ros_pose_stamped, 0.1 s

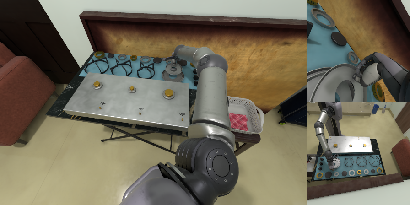R 556 -600 760, 9 -8 -99, 74 -66 12, 0, tips 14 34 91, 16 45 92, 6 37 56, -8 34 50. Base. Head -40 55. Camera 106 -49 1294, 44 -37 -82, -64 -77 0
pose: {position: {x: 0.5561, y: -0.6003, z: 0.7605}, orientation: {x: 0.911, y: 0.408, z: 0.025, w: 0.053}}
gripper: {position: 0.0000}
thumb: {thumb_x: 0.0144, thumb_y: 0.0345, thumb_z: 0.0908}
index: {index_x: 0.0156, index_y: 0.0450, index_z: 0.0923}
middle: {middle_x: 0.0057, middle_y: 0.0367, middle_z: 0.0560}
ring: {ring_x: -0.0083, ring_y: 0.0338, ring_z: 0.0504}
base: {forward: 0.0000, left: 0.0000, turn_left: 0.000}
head: {pan: -0.698, tilt: 0.960}

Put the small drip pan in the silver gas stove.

pose: {position: {x: 0.5561, y: -0.5826, z: 0.8001}, orientation: {x: 0.911, y: 0.408, z: 0.023, w: 0.049}}
gripper: {position: 0.0005}
thumb: {thumb_x: 0.0184, thumb_y: 0.0538, thumb_z: 0.0762}
index: {index_x: 0.0206, index_y: 0.0257, index_z: 0.0767}
middle: {middle_x: 0.0057, middle_y: 0.0367, middle_z: 0.0549}
ring: {ring_x: -0.0083, ring_y: 0.0338, ring_z: 0.0489}
base: {forward: -0.0002, left: 0.0001, turn_left: -0.001}
head: {pan: -0.696, tilt: 0.960}
